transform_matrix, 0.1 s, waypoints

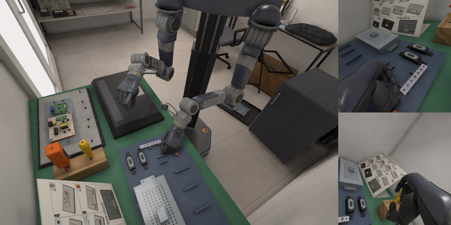R 500 -271 210, 58 0 -82, 82 0 58, 15, tips 17 26 107, 17 68 108, 7 44 74, -10 40 66, -22 39 59. L 518 -118 11, 5 -42 -91, -99 -13 0, 0, tips 18 -36 107, 19 -55 108, 6 -44 67, -10 -41 59, -21 -41 53. Base. Camera 934 -50 749, -65 -8 -75, -21 98 7
right matrix: -0.002 0.818 0.576 0.500 1.000 0.003 -0.001 -0.271 -0.003 0.576 -0.818 0.210; gripper: 0.015; thumb: 0.017 0.026 0.107; index: 0.017 0.068 0.108; middle: 0.007 0.044 0.074; ring: -0.010 0.040 0.066; little: -0.022 0.039 0.059
left matrix: 0.122 -0.991 0.054 0.518 -0.897 -0.134 -0.421 -0.118 0.424 0.003 -0.906 0.011; gripper: 0.000; thumb: 0.018 -0.036 0.107; index: 0.019 -0.055 0.108; middle: 0.006 -0.044 0.067; ring: -0.010 -0.041 0.059; little: -0.021 -0.041 0.053
base: 0.000 0.000 0.000

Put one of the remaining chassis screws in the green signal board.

right matrix: -0.002 0.817 0.576 0.500 1.000 0.004 -0.002 -0.271 -0.004 0.576 -0.817 0.210; thumb: 0.018 0.027 0.107; little: -0.021 0.039 0.059
left matrix: 0.123 -0.991 0.058 0.518 -0.899 -0.136 -0.417 -0.118 0.421 -0.001 -0.907 0.025; thumb: 0.018 -0.040 0.105; index: 0.020 -0.050 0.106; middle: 0.006 -0.043 0.068; ring: -0.010 -0.041 0.060; little: -0.021 -0.041 0.054
